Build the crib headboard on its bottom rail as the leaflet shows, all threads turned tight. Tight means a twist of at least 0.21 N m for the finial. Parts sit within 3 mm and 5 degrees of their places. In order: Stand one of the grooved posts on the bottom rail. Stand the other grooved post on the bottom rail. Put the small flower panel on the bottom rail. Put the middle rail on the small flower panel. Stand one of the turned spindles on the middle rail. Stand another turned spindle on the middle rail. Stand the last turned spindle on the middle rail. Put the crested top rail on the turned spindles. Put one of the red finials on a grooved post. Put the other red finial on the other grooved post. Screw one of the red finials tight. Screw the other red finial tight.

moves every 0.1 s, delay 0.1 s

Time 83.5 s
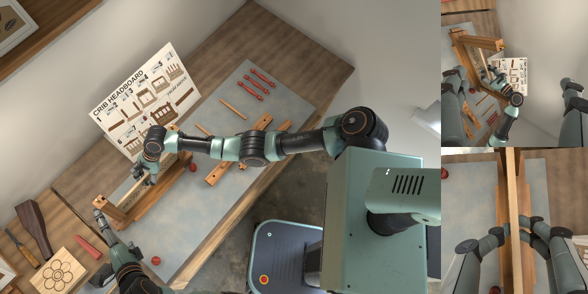C568 R435809339467589467425497567004t500489645i512510646m488510646e534750348 L437727282454557567467418547126t500575645i512426647m488426647e516753234

R506506504499500500500
R506505505
hold
hold
R506499505
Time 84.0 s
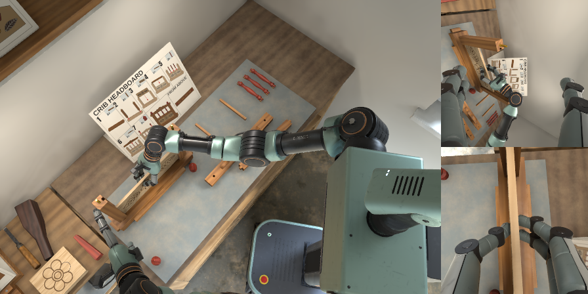C568 R435810339466588466425497566004t500489645i512510646m488510646e534751349 L437727282454557567467418547126t500575645i512426647m488426647e516753234

R506496505
R506494504
R505493503
R505495503
hold
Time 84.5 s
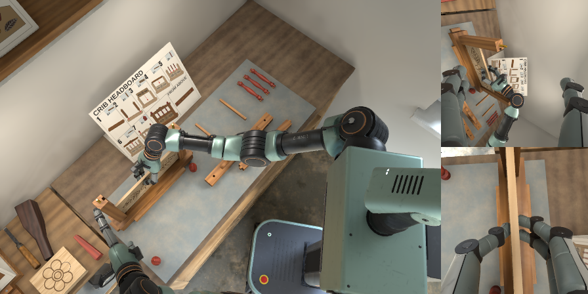C568 R436807340467588466425498567004t500489645i512510646m488510646e535752349 L437727282454557567467418547126t500575645i512426647m488426647e516753234

hold
hold
R504501502502500499500
R504502502503500498500
R504503502503500497500
R504503503
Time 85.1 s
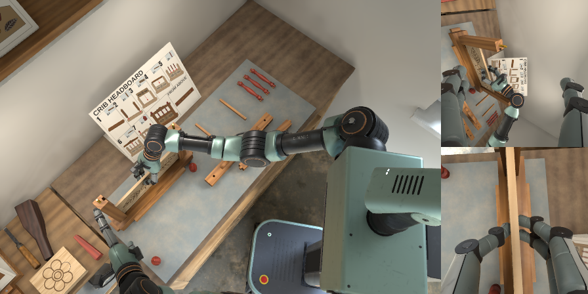C568 R436808340468589468425497566004t500489645i512510646m488510646e534751348 L437727282454557567467418547126t500575645i512426647m488426647e516753234

R504503503
R505503503
R505502503
R504502502
R505503503
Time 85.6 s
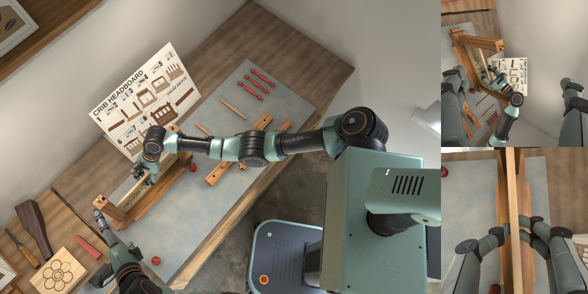C568 R435809339469589468425497566004t500489645i512510646m488510646e533750348 L437727282454557567467418547126t500575645i512426647m488426647e516753234

R505505504500500500500
R506506504
R507507505500500500500
hold
R507505506
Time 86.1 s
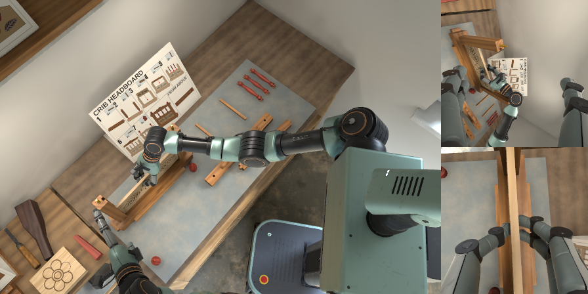C568 R435810339467589467425497566004t500489645i512510646m488510646e534750348 L437727282454557567467418547126t500575645i512426647m488426647e516753234

hold
hold
R507501506
R507497506
R507495506
R507494505
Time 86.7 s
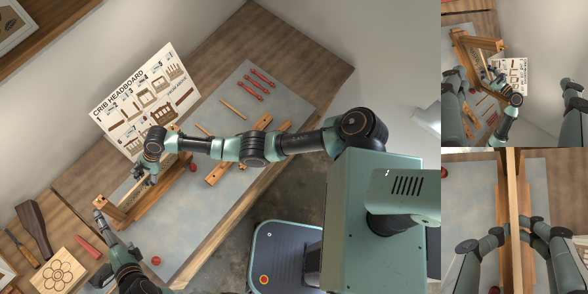C568 R436808340468589467425497566004t500489645i512510646m488510646e534751348 L436728282454557567467418547126t500575645i512426647m488426647e516753234

hold
hold
hold
R504501503502500498500
R504502503503500497500
R504503503
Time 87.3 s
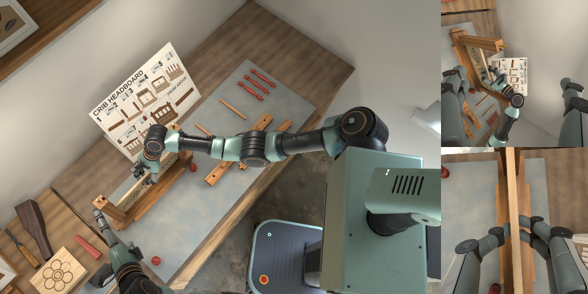C568 R436807340468589468425497566004t500489645i512510646m488510646e534750348 L437727282454557567467418547126t500575645i512426647m488426647e516753234

R504504503
hold
R505502503501500498500
R505502503
R504502503501500499500
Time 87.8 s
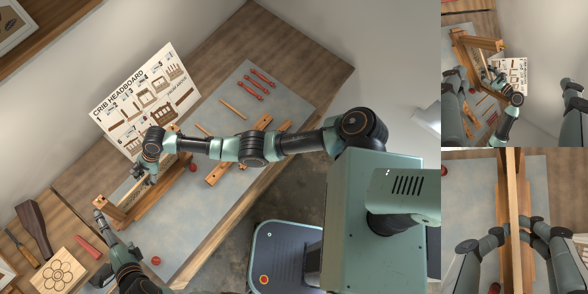C568 R435808339470590469425498566004t500489645i512510646m488510646e533749348 L437727282454557567467418547126t500575645i512426647m488426647e516753234

R505504503500500500500
R506505504
R506506505500500500500
R507507505
hold
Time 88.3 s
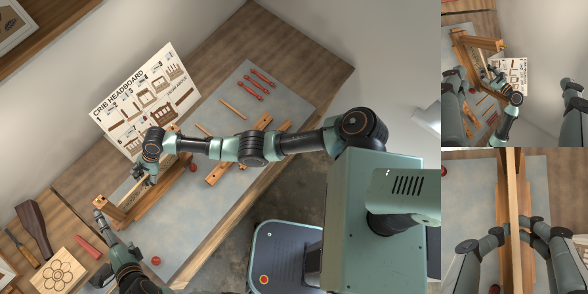C568 R435810339469590469425497566004t500489645i512510646m488510646e533749348 L437727282454557567467418547126t500575645i512426647m488426647e516753234

R507505506500500499500
hold
hold
R507501506
R507497506
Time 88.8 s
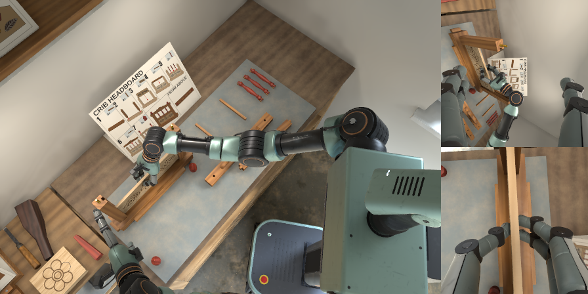C568 R435810339468589468425497566004t500489645i512510646m488510646e533749348 L437727282454557567467418547126t500575645i512426647m488426647e516753234

R507495506
R507494505
hold
hold
hold
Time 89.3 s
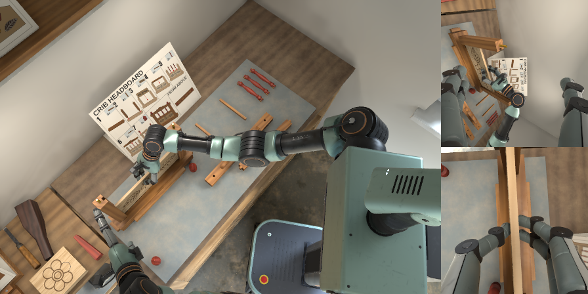C568 R436807340469589468425497566004t500489645i512510646m488510646e534750348 L437727282454557567467418547126t500575645i512426647m488426647e516753234

R502501501502500498500
R501502499503500497500
R501503499
R502502500502500499500
R503501500
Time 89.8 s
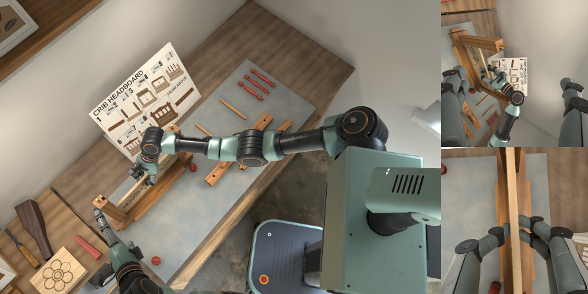C568 R435809339471591471425497566004t500489645i512510646m488510646e532748347 L437727282454557567467418547126t500575645i512426647m488426647e516753234

hold
R503500500
R502500500
R503501501
R503502501499500500500
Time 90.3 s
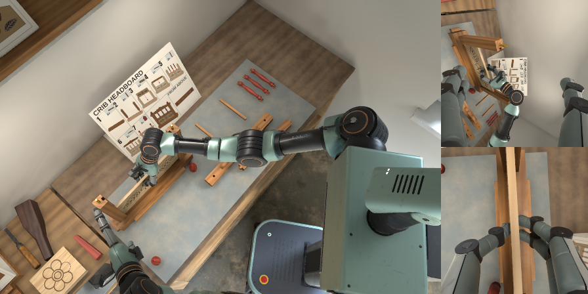C568 R435809339471591471425497566004t500489645i512510646m488510646e531747347 L437727282454557567467418547126t500575645i512426647m488426647e516753234

R504504502
R504505502
R504506502500500500500
hold
hold
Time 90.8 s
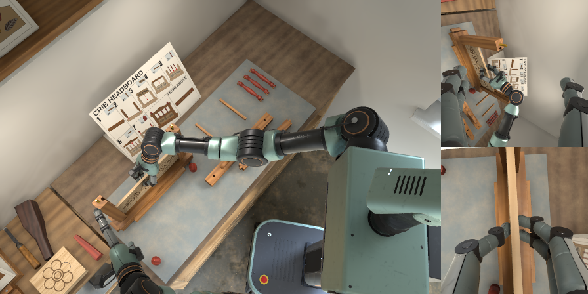C568 R435810339470590470425497566003t500489645i512510646m488510646e531747348 L437727282453557567467418547126t500575645i512426647m488426647e516753234

R505501502
R505498502
R504495502
R504493502
R504493501
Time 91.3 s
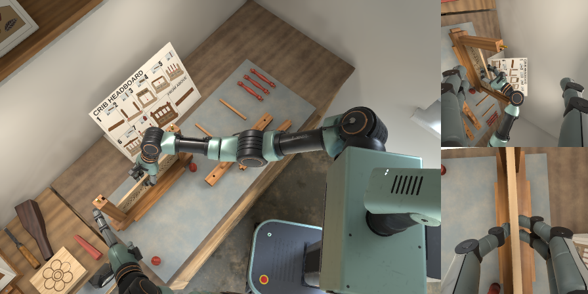C568 R435809339471591470425498566004t500489645i512510646m488510646e532748348 L436727282454557567467418547126t500575645i512426647m488426647e516753234

hold
hold
hold
hold
hold
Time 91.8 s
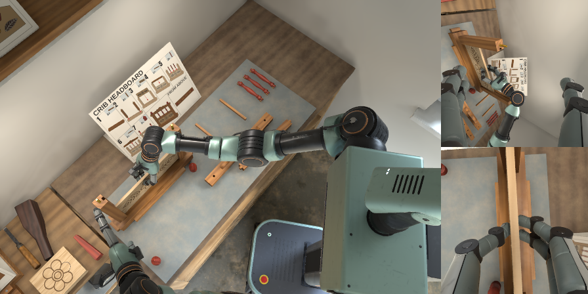C568 R435808340470591470425498566004t500489645i512510646m488510646e532748348 L437727282454557567467418547126t500575645i512426647m488426647e516753234

R503498501
R503499501
R503500501500500501500
hold
hold
R503499502
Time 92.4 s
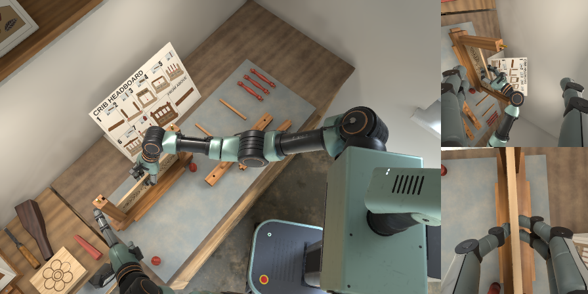C568 R435808339469590470425497566004t500489645i512510646m488510646e533749348 L437727282454557567467418547126t500575645i512426647m488426647e516753234

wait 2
R503499501
R502499500500500499500
R501499500
R501499499
R501499499501500500500
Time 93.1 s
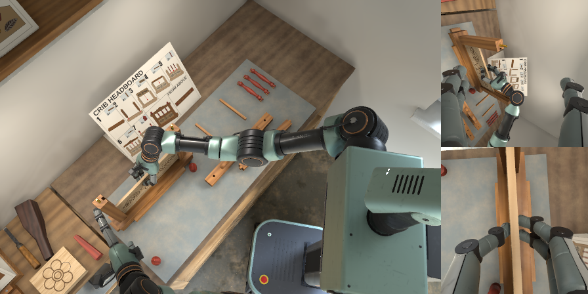C568 R435809339470590469425498566004t500489645i512510646m488510646e532748348 L437727282454557567467418547126t500575645i512426647m488426647e516753234

hold
hold
R502499500
R502500500499500501500
R503500501
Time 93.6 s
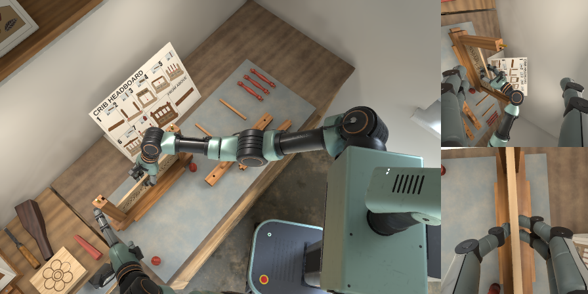C568 R435809339470590470425497566004t500489645i512510646m488510646e532748348 L437727282454557567467418547126t500575645i512426647m488426647e516753234

hold
hold
R503498501
R503496501
R503494501
R503494501501500499500
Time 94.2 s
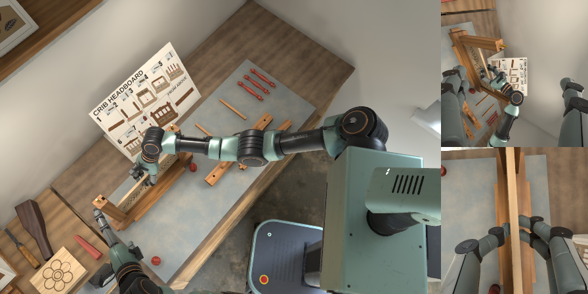C568 R435809339470590469425497566004t500489645i512510646m488510646e532748348 L437727282454557567467418547126t500575645i512426647m488426647e516753234

R503495500
R503496500500500500500
hold
R502498500
hold
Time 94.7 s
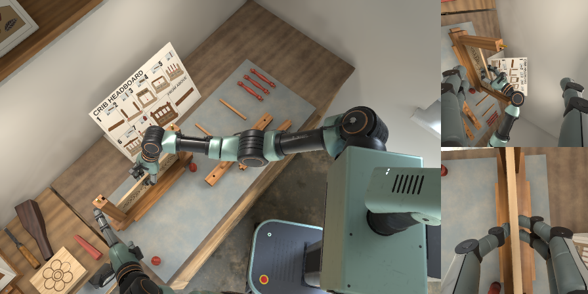C568 R435808340470590469425498566004t500489645i512510646m488510646e532749348 L437727282454557567467418547126t500575645i512426647m488426647e516753234

hold
R502497499
hold
R501497499
hold
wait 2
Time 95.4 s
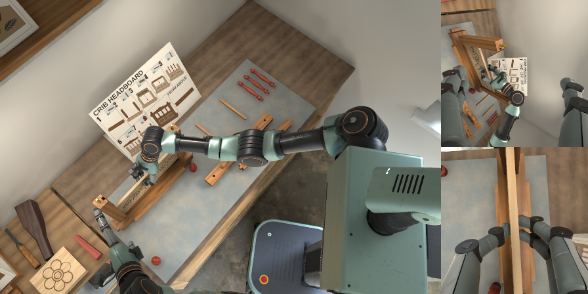C568 R435808339470590469425498566004t500489645i512510646m488510646e532748348 L437727282454557567467418547126t500575645i512426647m488426647e516753234

R502496499
R502495499500500501500
R502495500499500501500
R503496500498500501500
R502497500499500501500
R502500500
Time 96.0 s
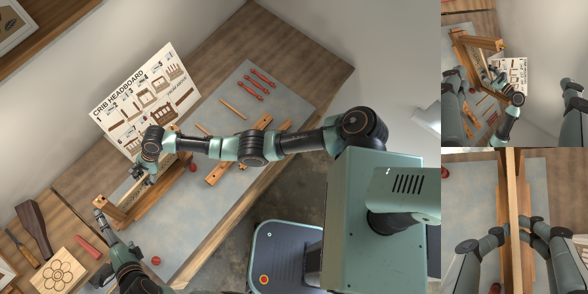C568 R435807339469589468425498566004t500489645i512510646m488510646e533749348 L437727282454557567467418547126t500575645i512426647m488426647e516753234

R502502500
R502502500
hold
hold
hold
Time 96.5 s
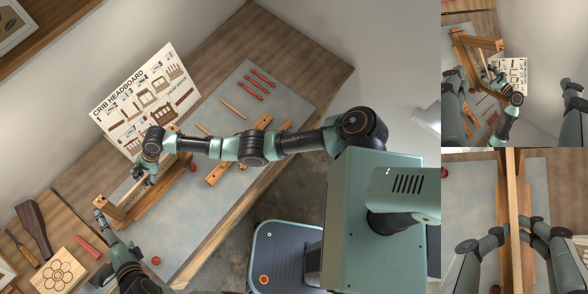C568 R435808339469589468425498566004t500489645i512510646m488510646e533749348 L437727282454557567467418547126t500575645i512426647m488426647e516753234

R502499500i500483492m500481490
R502500500499500501500
R502500500
R502501499
R502500499
hold
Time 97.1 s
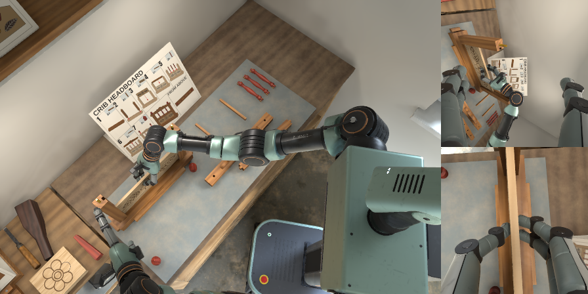C568 R435809339468589467425498566004t500489645i512510646m488510646e533749348 L437727283454557567467418547126t500575645i512426647m488426647e516753234

hold
R502498499501500499500
R502498499502500498500
R502497500503500498500
R502497500503500498500
R502498500
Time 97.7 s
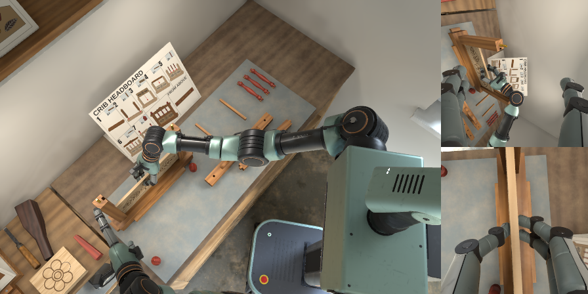C568 R435809339470590469425497566004t500489645i512510646m488510646e532748348 L437727282454557567467418547126t500575645i512426647m488426647e516753234

R503499500
R503501500
R503502500
R502503500500500500500
R502504500
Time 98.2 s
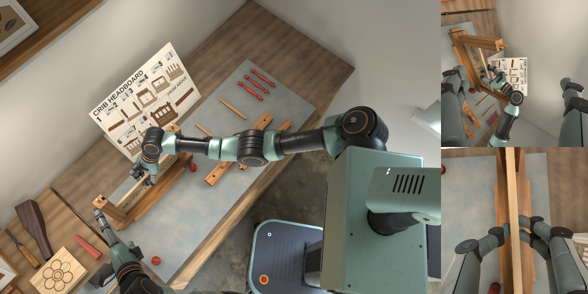C568 R435809339470591470425497566003t500489645i512510646m488510646e532748348 L437727282453557567467418547126t500575645i512426647m488426647e516753234

R502506499
R502507499
hold
R502507499500500499500
hold
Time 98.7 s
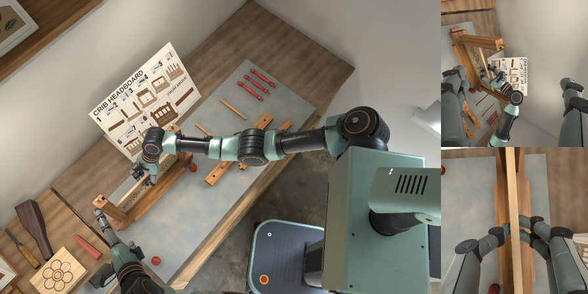C568 R435809340469590470425497567003t500489645i512510646m488510646e532747348 L437727282453557567467418547126t500575645i512426647m488426647e516753234

hold
R503504499
R503501499
R502499499501500499500
R502497499501500499500
R503497500501500499500
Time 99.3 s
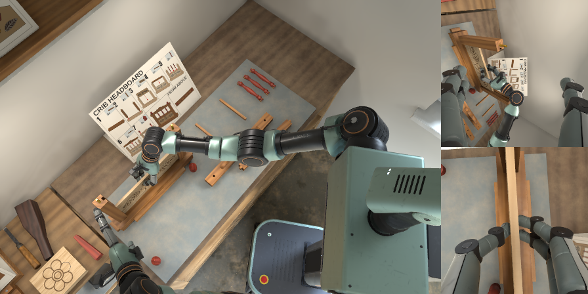C568 R435809340470591470425497567003t500489645i512510646m488510646e532748348 L437727282454557567467418547126t500575645i512426647m488426647e516753234

R504497500
R504497501
hold
hold
R503498502501500499500
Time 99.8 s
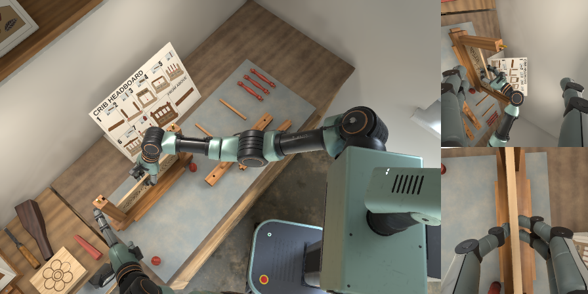C568 R436809340471591470425498566004t500489645i512510646m488510646e532748347 L437727282454557567467418547126t500575645i512426647m488426647e516753234

R503499502502500499500
R503499502502500499500
R504500501
R503501502
R503502502500500500500i500484493
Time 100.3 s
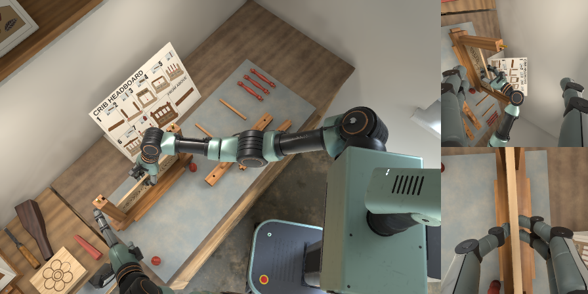C568 R435809340471592472425497566004t500489645i512510646m488510646e532748347 L437727282454557567467418547126t500575645i512426647m488426647e516753234

R503503502
R503503501499500500500
hold
R504502502500500500500
hold
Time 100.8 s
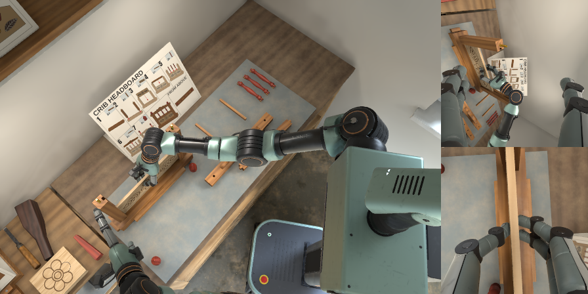C568 R435810339471591470425497566004t500489645i512510646m488510646e532747348 L437727282454557567467418547126t500575645i512426647m488426647e516753234

hold
R504500502t500511495i500492497m500490496
R504499502t500499500i500499500m500499500
Rt500498500i500501500m500501500
Rt500498500i500503500m500503500
Rt500497500i500504500m500504500
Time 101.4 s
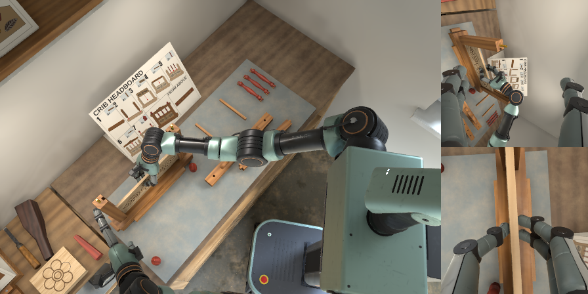C568 R436811340471591471425498566008t500486645i512512646m488512646e532748348 L437727282454557567467418547126t500575645i512426647m488426647e516753234

Rt500493500i500508500m500508500
Ri500506500m500506500
Ri500505500m500505500
hold
Rt500499500
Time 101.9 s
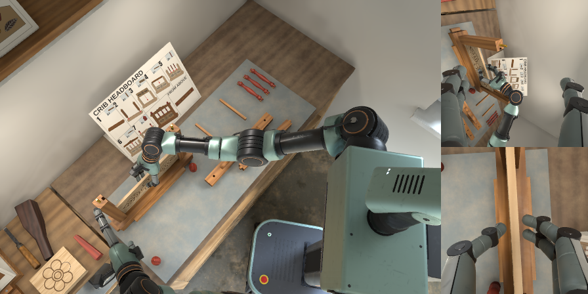C568 R436811340471591471425498566023t500479645i512520646m488520646e532748348 L437727282454557567467418547126t500575645i512426647m488426647e516753234

hold
R502499499
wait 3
R504491502t500493500i500507500m500507500
R506482505501499501500
R505474508503496503500
R503470509507491507500
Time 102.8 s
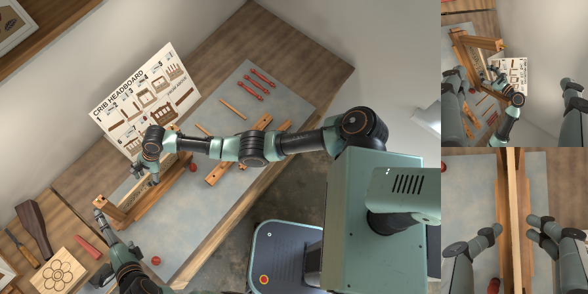C568 R437805342470591472424495565035t500473645i512526646m488526647e534750348 L437727282454557567467418547126t500575645i512426647m488426647e516753234

R499468510511486511500
R496467510515483514500
R495467511518481515500
R496468513520481514500
R498469515521482513500
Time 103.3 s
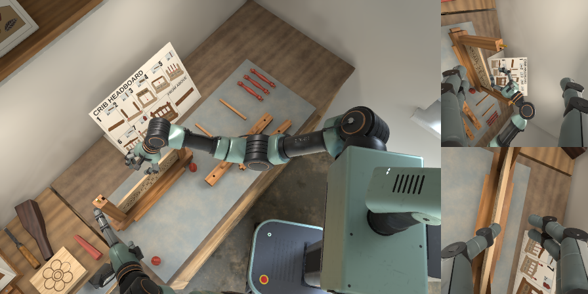C568 R434789348456588485414462534037t500472645i512527646m488527647e538755346 L437727282454557567467418547126t500575645i512426647m488426647e516753234

R499468516522482513500
R502470518523482512500
R504470519524483511500
R506470522525484510500
R508471523526485508500
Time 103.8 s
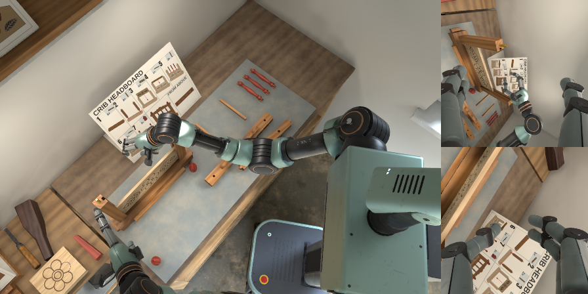C568 R434773358439579504421440487037t500472645i512527646m488527647e542759344 L437727282454557567467418547126t500575645i512426647m488426647e516753234

R510473526527487506500
R512474528528488505500
R516476531529488503500
R519479533529489501500
R521483534529490499500
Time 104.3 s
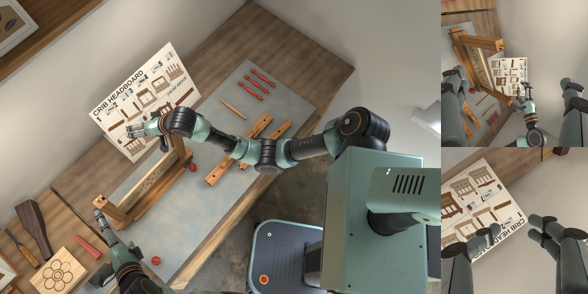C568 R441760373430567526433453442037t500472645i512527646m488527647e548764347 L437727282454557567467418547126t500575645i512426647m488426647e516753234

R524486536530491497500
R527491536529492493500
R529497536528492490500
R531503534527491488500
R533510531525490485500
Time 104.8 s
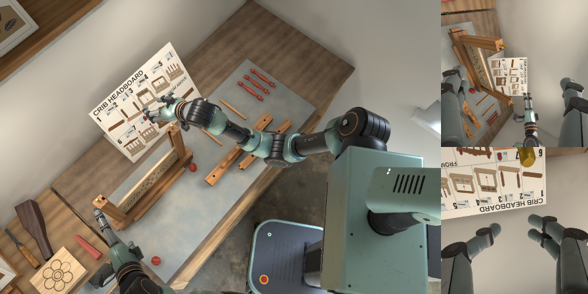C568 R454757392432557546443498418037t500472645i512527646m488527647e558770356 L437727282454557567467418547126t500575645i512426647m488426647e516753234

R535519527522490482500
R538527523520489480500
R540534516516488478500
R542540511513487475500
R544544505509487474500
